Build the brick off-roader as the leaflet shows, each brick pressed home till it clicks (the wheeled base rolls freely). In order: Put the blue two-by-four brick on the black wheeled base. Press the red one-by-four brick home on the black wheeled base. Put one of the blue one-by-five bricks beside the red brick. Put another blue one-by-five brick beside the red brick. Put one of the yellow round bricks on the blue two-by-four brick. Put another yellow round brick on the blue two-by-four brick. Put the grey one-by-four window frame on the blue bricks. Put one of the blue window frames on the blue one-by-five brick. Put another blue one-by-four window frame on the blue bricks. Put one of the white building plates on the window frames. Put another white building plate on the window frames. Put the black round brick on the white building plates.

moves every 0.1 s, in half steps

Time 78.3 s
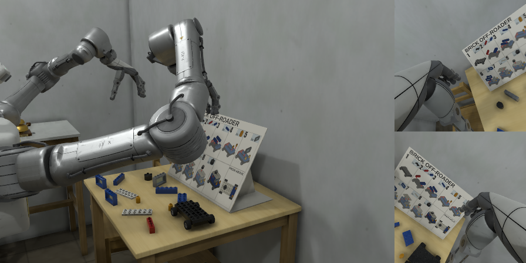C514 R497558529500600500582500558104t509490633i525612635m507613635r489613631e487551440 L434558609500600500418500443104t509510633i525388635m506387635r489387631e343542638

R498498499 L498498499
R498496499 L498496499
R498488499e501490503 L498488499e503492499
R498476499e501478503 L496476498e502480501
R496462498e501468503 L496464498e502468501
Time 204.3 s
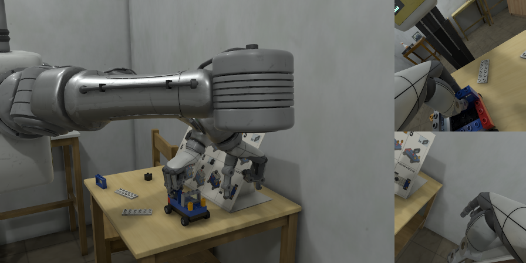C514 R526593466496600508589500546056t511502634i516600636m507547580r489543571e513518367 L481624528496600496579506561000t517460633i518444635m507451568r489454560e433542575

L496494498t500502500i500497500
L496474500t499507500i499490500m500501503r500501503
L497456501t498511500i498486500m500501505r500502506
L497466501t498511500i498487500m500502508r500502508
L498486499m500501504r500502507
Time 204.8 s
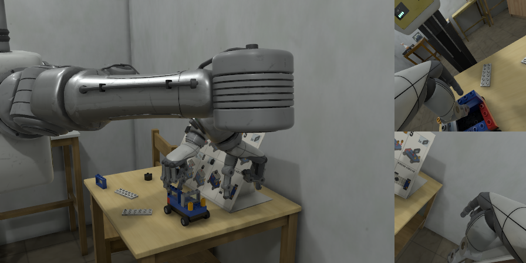C514 R526593466496600508589500546056t511502634i516600636m507547580r489543571e513518367 L481618528496600496579506561015t515472634i516430635m507453574r489456567e432539577

Lt500501501m500500502r500501505
Lt500498501i500499501m500500502
L494494503t500501500i500496500
L479470514t499505500i500493500m499500502
L461448531501500498500t499506500m499500502e467462537
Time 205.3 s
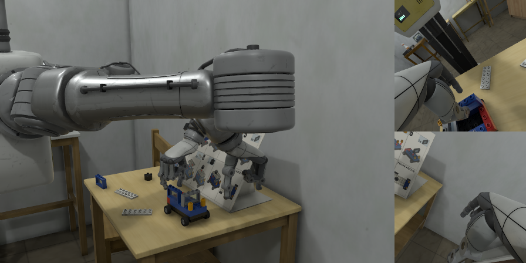C514 R527593466496600508589500546056t511502634i516600636m507547580r489543571e513518367 L479614530496600496579506561022t514476634i516423635m507453577r489457571e431537578

L434456553m500500502e444458554
L412478569501500498500m500500502e424472564
L403494578m500500502e408482567
L402500579502500501500e408488558
L402506579502500501500e408488551
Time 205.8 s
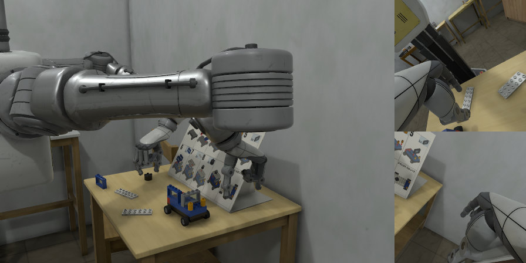C514 R526593466496600508589500546056t511502634i516600636m507547580r489543571e513518367 L456610549498600497579503561025t514478634i516420635m507453580r489457571e410529595

L402508579502500501500e406488546
L400510579502500501500e405490538
L402512579503500499500e402490532
L403514578e406490525
L403516578
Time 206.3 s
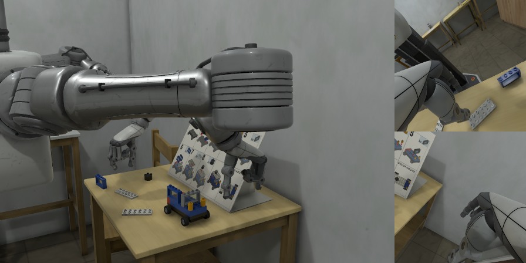C514 R526593466496600508589500546056t511502634i516600636m507547580r489543571e513518367 L431613569499600498579502561025t514478634i516420635m507453580r489457571e383525604

L404520576502500501500
L406522575503500499500
L414528570e426498504
L424532559503500499500e445498501
L447534540
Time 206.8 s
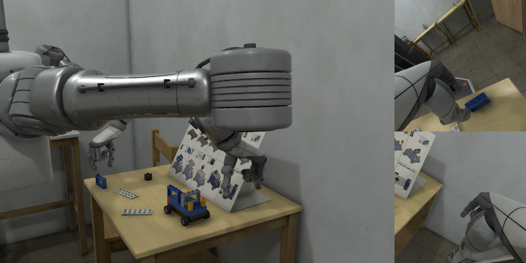C514 R526593466496600508589500546056t511502634i516600636m507547580r489543571e513518367 L409620587500600499579500561025t514478634i516420635m507453580r489457571e361524606

L470530523
L487518511
hold
hold
hold
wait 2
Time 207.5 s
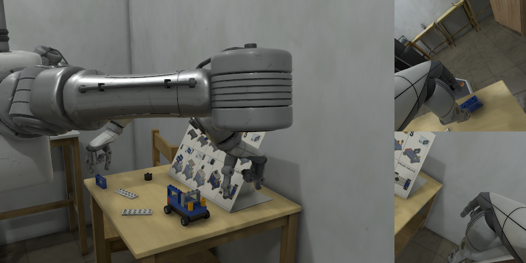C514 R526593466496600508589500546056t511502634i516600636m507547580r489543571e513518367 L407624590500600500579500561025t514478634i516420635m507453580r489457571e358525606

L502498496
hold
hold
hold
L503510495500498500500t501496500i500503500
L506524492t501494500i500504500
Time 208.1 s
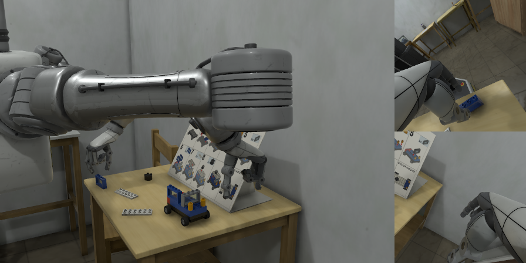C514 R526593466496600508589500546056t511502634i516600636m507547580r489543571e513518367 L408624589500600500579500561024t514478634i516421635m507453580r489457571e359526606

L505544494t501494500i500504500
L502554496t501495500i500504500
L499546497t501496500i500504500
L498530499t501496500i500504500
L498514499t501496500i500504500
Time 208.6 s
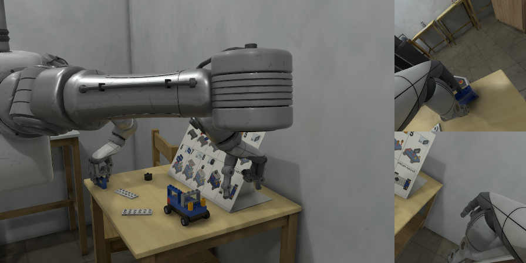C514 R526593467496600508589500546056t511502634i516600636m507547580r489543571e513518367 L409635588500600500579500562014t515470634i517426635m507453580r489457571e363533607

Lt501496500i500504500
Lt501496500i500504500
L498498499t501496500i500504500
Lt501496500i500505500
Lt501496500i500505500
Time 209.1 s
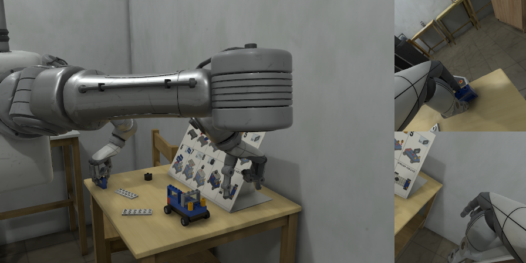C514 R526593466496600508589500546056t511502634i516600636m507547580r489543571e513518367 L409636588500600500579500562005t516464634i517432635m507453580r489457571e363534607

Lt501496500i500505500
Lt501496500i501505500
Lt501496500i501505500
Lt501496500i501505500
Lt500496500i500505500
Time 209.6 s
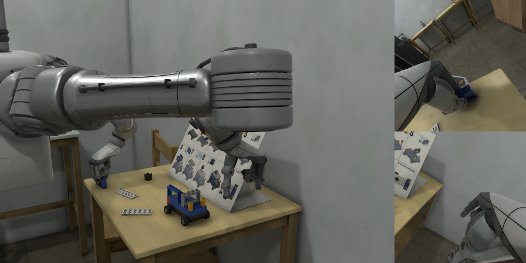C514 R526593466496600508589500546056t511502634i516600636m507547580r489543571e513518367 L409636588500600500579500562000t517457634i518440636m507453580r489457571e363534606

L498494499t501494498i501508498
L502476496t502477490i504523489m500500497r500499498
L509456491t505463479i508537477r500500497
L533442476t506459475i509538474m500500496r500500497e522474500
L556440462t505460476i508538475m500500497r500500497e547476500
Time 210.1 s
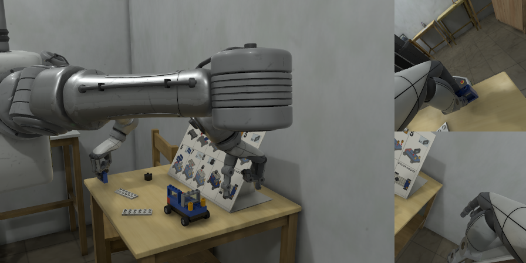C514 R526593466496600508589500546056t511502634i516600636m507547580r489543571e513518367 L412629586500600500579500562000t518455634i518444635m507453577r489457568e363530607

L579442449499500502500t505460476m500500497r500500497
L589450443497502501500t505461477m500500497r500499497
L595458439497502501500t505461477m500500497r500499497
L596464437497500501500t505461477m500500497r500499497
L596470437497500501500t505461477m500500497r500499497e599502480
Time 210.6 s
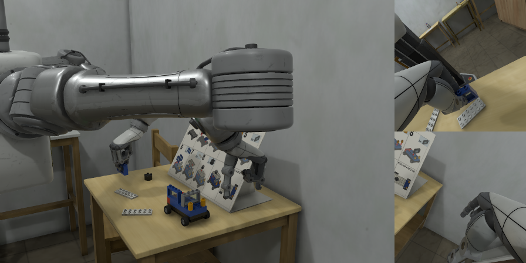C514 R526593466496600508589500546056t511502634i516600636m507547580r489543571e513518367 L435616572499600499579502561000t518455633i518443635m507453572r489455563e383528604

L599472437t505461477m500500497e601504472
L599476437t505461477m500499497r500499498e599506466
L597480436498502499500t505461477r500499499e598512459
L597482436t505461477r500499499e600508451
L597482436497500501500t505461477m500499499
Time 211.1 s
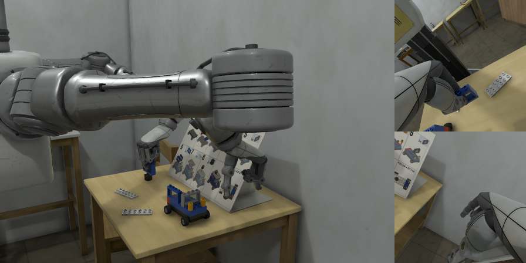C514 R526593466496600508589500546056t511502634i516600636m507547580r489543571e513518367 L461610555498600497580503560000t518455633i518443635m507452568r489454560e409529595

L599486437497500501500t505461477
L599490437t505461477e594520429
L599498437t505461477e591516421
L590508441499502497500t505461477e584522418
L563534458t505461477e560536432
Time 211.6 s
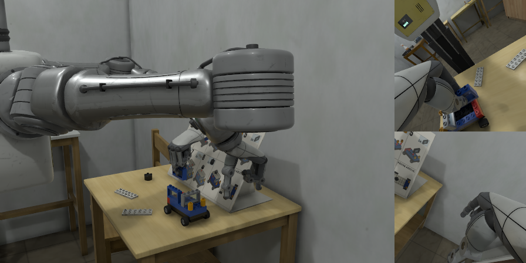C514 R526593466496600508589500546056t511502634i516600636m507547580r489543571e513518367 L487609538496600496580505560000t518455633i518443635m507451568r489453560e433534576

L531558480499500497500t505461477e536544453
L506560497t505461477
L496544503t505461477
L494524503t505461477
Lt505461477
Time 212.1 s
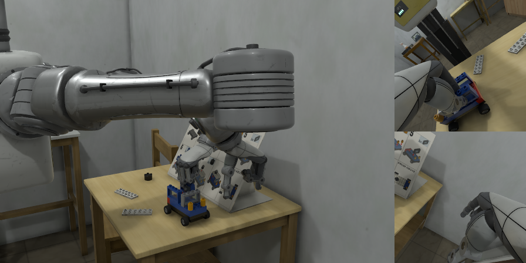C514 R526593466496600508589500546056t511502634i516600636m507547580r489543571e513518367 L491621535497600495580505560000t518455633i518443635m507451568r489453560e438542570

Lt505461477
Lt505461477
Lt505461477
Lt505461477
Lt505461477
L496498503t505461477
Lt505461477
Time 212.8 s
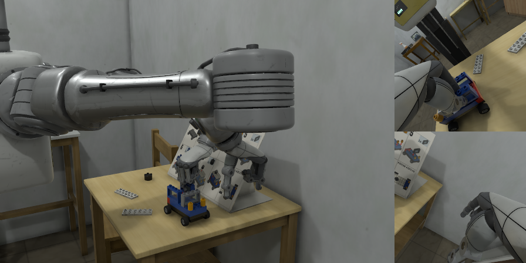C514 R526593466496600508589500546056t511502634i516600636m507547580r489543571e513518367 L492621536497600495580505560000t518455633i518443635m507451568r489453560e437542570

Lt505461477
Lt505461477
Lt505461477
L496498500499500502500t505461477
L494500499497498505500t505461477
L494502499497496505500t505461477
L496502500t505461477
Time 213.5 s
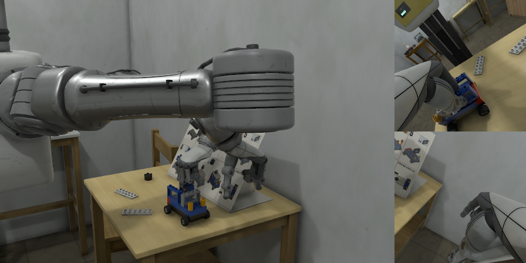C514 R526593466496600508589500546056t511502634i516600636m507547580r489543571e513518367 L491622536495600494579508561000t518455633i518443635m507451568r489453560e438543569

Lt505461477
L498500499t505461477
Lt505461477
Lt505461477
Lt505461477
Lt505461477
L497500501501500503500t505461477
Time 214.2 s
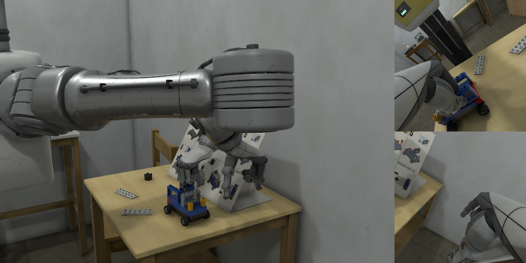C514 R526593466496600508589500546056t511502634i516600636m507547580r489543571e513518367 L491622536495600494579508561000t518455633i518443635m507451568r489453560e438543569

L497502501t504461477
Lt504461477
L496502503t504461477
Lt504461477
Lt504461477
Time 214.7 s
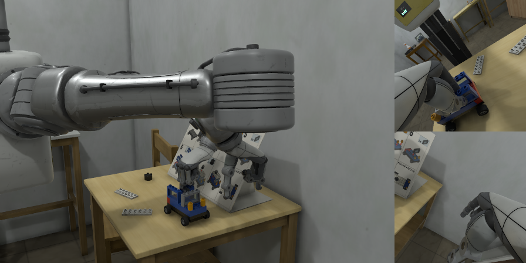C514 R526593466496600508589500546056t511502634i516600636m507547580r489543571e513518367 L491623536493600494579509561000t518455633i518443635m507451568r489453560e438544568

L496498498t504461477
L495500497t504461477
L496500500t504461477
L497500501t504461477
Lt504461477
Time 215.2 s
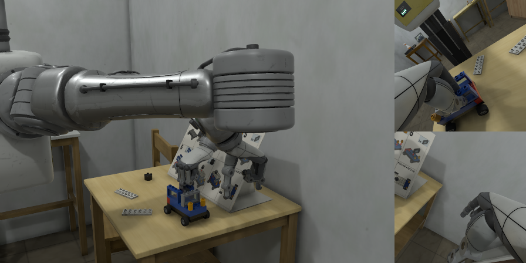C514 R526593466496600508589500546056t511502634i516600636m507547580r489543571e513518367 L491623536493600494579509561000t518455633i518443635m507451568r489453560e438544568

Lt504461477
Lt504461477
Lt504461477
Lt504461477
L497504501t504461477
L497512501t504461477
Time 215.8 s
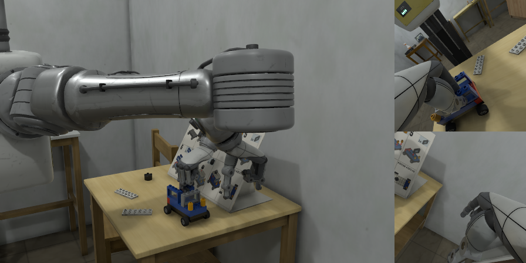C514 R526593466496600508589500546056t511502634i516600636m507547580r489543571e513518367 L491623536493600494579509561000t518455633i518443635m507451568r489453560e438544568

L496520500t504461477
L496524500t504461477
L496526500t505461477
L495530502t505461477
Lt505461477
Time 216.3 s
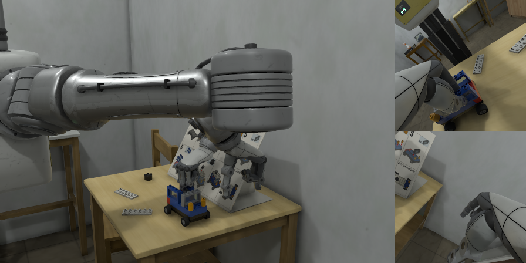C514 R526593466496600508589499546056t511502634i516600636m507547580r489543571e513518367 L491624535494600494579508561000t518455633i518443635m507451568r489453560e439545567

Lt505461477
L496522500t505461477
L497508501t505461477e503498495
L496500503t505461477
Lt505461477
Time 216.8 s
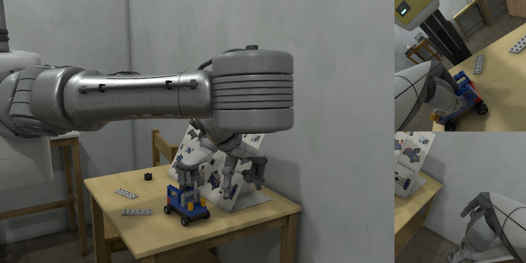C514 R526593466496600508589500546056t511502634i516600636m507547580r489543571e513518367 L491624536493600494579509561000t518454633i518443635m507451568r489453560e439544568

L496500500t505461477
Lt505461477
Lt505461477
Lt505461477
Lt502479491i504522490
